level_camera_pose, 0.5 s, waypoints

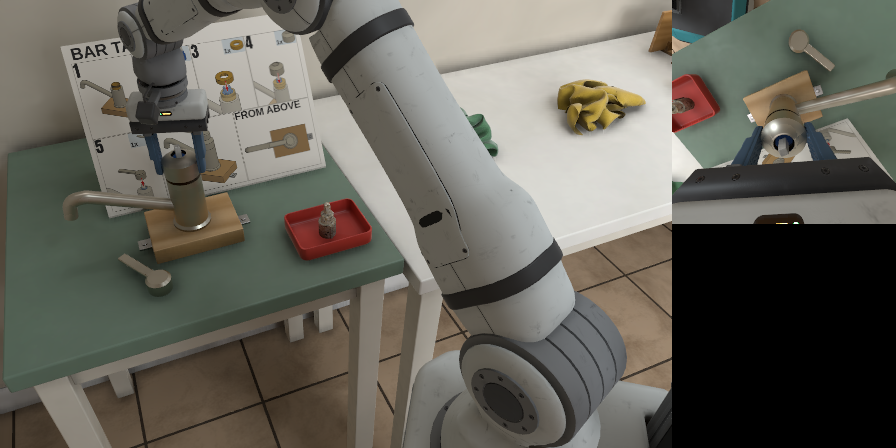R -250 541 773, 0 100 0, -100 0 -7, 55. Base. Camera 687, 0 65 76, 100 0 0
R438635443500600500400500493055 B500500500

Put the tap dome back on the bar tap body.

R438637443500600500400500493073
